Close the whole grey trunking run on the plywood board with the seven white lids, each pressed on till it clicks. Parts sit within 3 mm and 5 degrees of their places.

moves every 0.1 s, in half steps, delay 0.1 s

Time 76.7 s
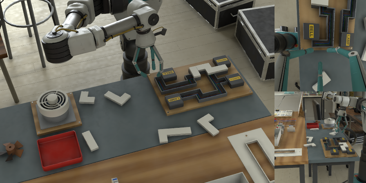C543 R505817610514598489478493403050t500469700i527516700m472516700e423744567

R353508458518540520500e320526572
R353508458512540513500
R352510460508540507500
R352514460503540503500
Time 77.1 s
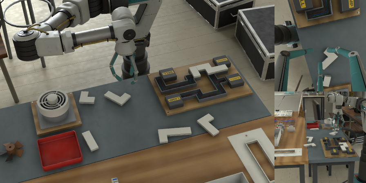C543 R480818603501600499456499410050t500469700i527516700m472516700e394748577

R352520460501540503500
R355524463499538502500
R367530466499536502500
R383534470499532502500
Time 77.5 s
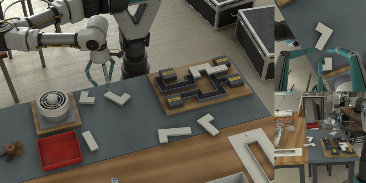C543 R452822595501600500435501424050t500469700i527516700m472516700e362757609

R412540477499524502500
R440540484499516502500
R469530492
R488514497499504502500
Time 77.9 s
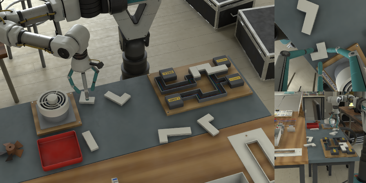C543 R438828592501600501426501433050t500469700i527516700m472516700e355759622

hold
hold
R501498503
hold
R501504503
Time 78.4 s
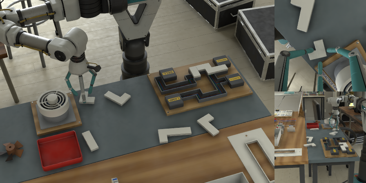C543 R436830591500600500425500434050t500469700i527516700m472516700e354759624

R503516503
R503524503
R501526503
R502518501
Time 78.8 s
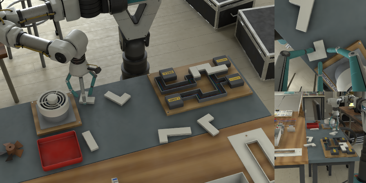C543 R436833591500600500425500434050t500469700i527516700m472516700e354760624

R502510501
hold
hold
Rt500506500i495497500m505497500
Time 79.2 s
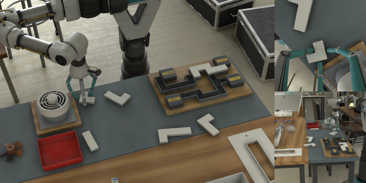C543 R436835591500600500425500434050t500469700i527516700m472516700e354760624

Rt500512500i490494500m510494500
Rt500512500i490494500m511494500
Rt500504498i495497498m506497498
Rt500505498i493495497m507496497
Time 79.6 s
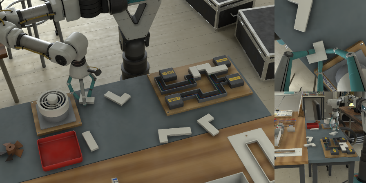C543 R436835591500600500425500434036t500476701i522513701m479513701e354760624

Rm506496497
Ri493496498
hold
hold
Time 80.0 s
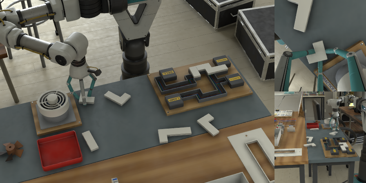C543 R436835591500600500425500434036t500476700i521513699m479512699e354760624

hold
R503496503
hold
R506496502
R504496501
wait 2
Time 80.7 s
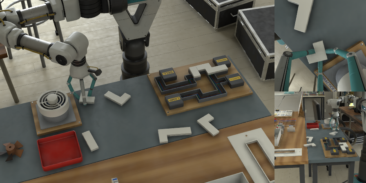C543 R436834591500600500425500434036t500476700i521513699m479512699e354760623

hold
R501486503
R505474504i494495498
R526458506
R554450511500498500500
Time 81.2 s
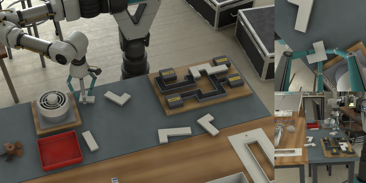C543 R436832591500600500425500434036t500476700i521512699m479512699e355760623

R595450515500496500500e555478395
R630454520500492500500
R652464525499490502500
R659472528500488500500
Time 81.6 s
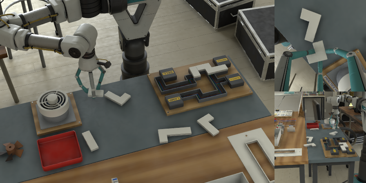C543 R449825592500600500426500433036t500476700i521512699m479512699e363757608

R663478529500488500500e661466354
R665482530501488498500
R665484530501488498500
R665488530501488498500
